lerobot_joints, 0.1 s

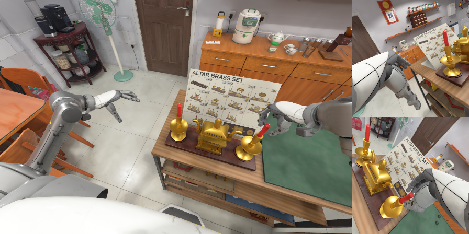R joints 112 80 -136 144 22 -36 91, 497 -203 241, 3 0 -100, 87 49 3, 26, tips 15 29 134, 26 71 135, 7 73 135, -11 43 69. L joints -12 40 19 137 68 -64 3, 469 361 177, 25 -38 -89, -88 30 -38, 104, tips 9 10 133, 25 -112 135, 6 -113 135, -11 -113 131. Torso joints 798. Base. Camera 126 23 651, 60 19 -77, 30 -95 0
{"right_j1.pos": 111.8, "right_j2.pos": 80.4, "right_j3.pos": -136.4, "right_j4.pos": 144.1, "right_j5.pos": 22.1, "right_j6.pos": -36.1, "right_j7.pos": 90.8, "right_grip.pos": 25, "right_thumb_x.pos": 15.1, "right_thumb_y.pos": 29.4, "right_thumb_z.pos": 134.3, "right_index_x.pos": 25.6, "right_index_y.pos": 71.1, "right_index_z.pos": 134.9, "right_middle_x.pos": 6.9, "right_middle_y.pos": 72.6, "right_middle_z.pos": 135.0, "right_ring_x.pos": -10.6, "right_ring_y.pos": 43.0, "right_ring_z.pos": 68.6, "left_j1.pos": -12.5, "left_j2.pos": 40.2, "left_j3.pos": 18.9, "left_j4.pos": 137.3, "left_j5.pos": 68.4, "left_j6.pos": -64.2, "left_j7.pos": 2.8, "left_grip.pos": 100, "left_thumb_x.pos": 8.8, "left_thumb_y.pos": 10.0, "left_thumb_z.pos": 133.1, "left_index_x.pos": 24.9, "left_index_y.pos": -112.4, "left_index_z.pos": 134.9, "left_middle_x.pos": 6.5, "left_middle_y.pos": -112.6, "left_middle_z.pos": 135.3, "left_ring_x.pos": -11.3, "left_ring_y.pos": -113.2, "left_ring_z.pos": 131.3, "t1.pos": 798.0, "forward.pos": 0.0, "left.pos": 0.0, "turn_left.pos": 0.0}

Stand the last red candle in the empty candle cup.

{"right_j1.pos": 113.4, "right_j2.pos": 80.4, "right_j3.pos": -137.5, "right_j4.pos": 144.2, "right_j5.pos": 22.7, "right_j6.pos": -35.7, "right_j7.pos": 90.8, "right_grip.pos": 25, "right_thumb_x.pos": 15.2, "right_thumb_y.pos": 29.0, "right_thumb_z.pos": 134.0, "right_index_x.pos": 25.6, "right_index_y.pos": 71.2, "right_index_z.pos": 134.9, "right_middle_x.pos": 6.9, "right_middle_y.pos": 72.4, "right_middle_z.pos": 134.9, "right_ring_x.pos": -10.6, "right_ring_y.pos": 43.3, "right_ring_z.pos": 70.4, "left_j1.pos": -12.5, "left_j2.pos": 40.2, "left_j3.pos": 18.9, "left_j4.pos": 137.3, "left_j5.pos": 68.4, "left_j6.pos": -64.2, "left_j7.pos": 2.7, "left_grip.pos": 100, "left_thumb_x.pos": 8.8, "left_thumb_y.pos": 10.0, "left_thumb_z.pos": 133.1, "left_index_x.pos": 24.9, "left_index_y.pos": -112.4, "left_index_z.pos": 134.9, "left_middle_x.pos": 6.5, "left_middle_y.pos": -112.6, "left_middle_z.pos": 135.3, "left_ring_x.pos": -11.3, "left_ring_y.pos": -113.2, "left_ring_z.pos": 131.3, "t1.pos": 798.4, "forward.pos": 0.1, "left.pos": -0.1, "turn_left.pos": 0.0}
